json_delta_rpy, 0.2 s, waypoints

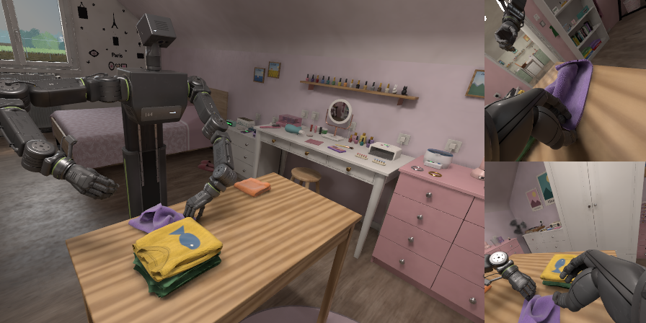R 490 -339 1003, 1 83 -56, 100 0 1, 24, tips 13 21 104, 17 57 105, 4 58 105, -11 58 102, -23 59 92. L 543 -89 814, -2 -10 -99, 23 97 -10, 19, tips 12 -22 104, 17 -53 105, 3 -54 105, -11 -53 102, -23 -55 92. Base. Camera 1243 -529 1387, -67 64 -37, 66 74 8

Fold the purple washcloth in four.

{"right": {"position": {"x": 0.5, "y": -0.8, "z": -0.6}, "rotation": {"roll": 0.0, "pitch": 0.1, "yaw": 0.0}, "grip": 0.30, "thumb": {"thumb_x": 0.1, "thumb_y": -0.3, "thumb_z": 0.1}, "index": {"index_x": 0.0, "index_y": 0.1, "index_z": 0.0}, "ring": {"ring_x": 0.0, "ring_y": 0.7, "ring_z": 0.0}, "little": {"little_x": 0.1, "little_y": -0.1, "little_z": 0.0}}, "left": {"position": {"x": -1.5, "y": -5.7, "z": -3.1}, "rotation": {"roll": -0.1, "pitch": 0.0, "yaw": 0.0}, "grip": 0.00, "thumb": {"thumb_x": 0.0, "thumb_y": -4.0, "thumb_z": -0.1}, "index": {"index_x": 0.0, "index_y": 5.0, "index_z": 0.0}, "middle": {"middle_x": 0.0, "middle_y": 4.0, "middle_z": 0.0}, "ring": {"ring_x": 0.0, "ring_y": 5.0, "ring_z": 0.0}, "little": {"little_x": 0.0, "little_y": 4.1, "little_z": 0.0}}, "base": {"forward": 0.0, "left": -0.1, "turn_left": 0.0}}
